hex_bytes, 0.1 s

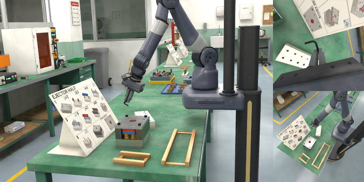R -67 387 1612, -37 91 19, -81 -42 41, 6. Base. Camera 531, -1 21 98, 100 5 0

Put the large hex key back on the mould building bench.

7938988508B57E484CFFE800800800
